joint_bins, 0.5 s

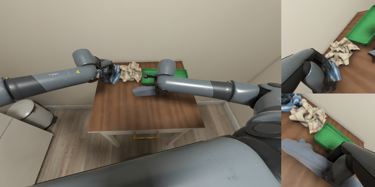R joints 31 64 -56 124 38 -79 82, 491 -199 877, -25 8 -96, 92 -28 -27, 13, tips 17 30 124, 25 62 125, 6 58 124, -13 54 121. L joints 68 54 -84 103 49 -43 50, 623 62 929, 1 0 -100, -86 51 -1, 36, tips 16 -21 124, 26 -73 124, 6 -73 125, -15 -73 121. Torso joints 695. Base. Head -13 56. Camera 119 -16 1437, 54 -12 -83, -22 -98 0

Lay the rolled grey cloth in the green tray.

122 155 142 119 165 147 103 26 128 128 128 128 128 128 128 128 128 128 128 128 128 128 128 128 128 128 128 96 128 128 128 128 128 128 128 128 128 128 128 128 128 128 128 128 128 128
